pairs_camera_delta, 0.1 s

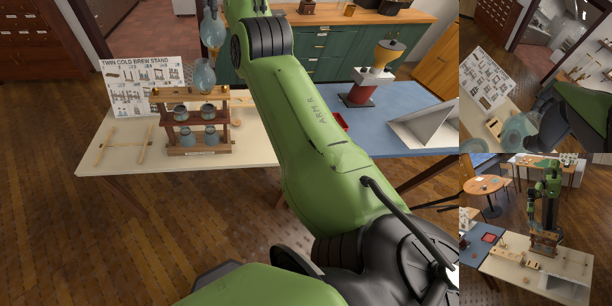R -55 -428 534, 1 56 83, -33 -78 53, 40, tips 15 18 124, 24 72 125, 6 72 125, -11 43 56. Base. Head -25 52. Camera 685, 0 -61 -79

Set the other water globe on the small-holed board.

position x=-34 y=-6 z=-53 rotation rx=+0.8 ry=-2.6 rz=-2.1 grip=-15 thumb thumb_x=+0 thumb_y=+21 thumb_z=-5 index index_x=-1 index_y=-10 index_z=-2 middle middle_x=+1 middle_y=-11 middle_z=-3 ring ring_x=+0 ring_y=+0 ring_z=+0
